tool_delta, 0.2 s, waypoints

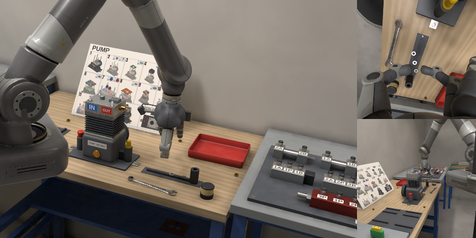R 27 732 1450, -1 100 -1, 11 1 99, 19, tips 0 -22 158, 30 125 157, 0 20 160, -30 125 157. Base. Camera 1596, 4 39 92, 100 -9 0

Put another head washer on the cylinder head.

R476496531499499497499t500500500i500499501m500500500r500499501
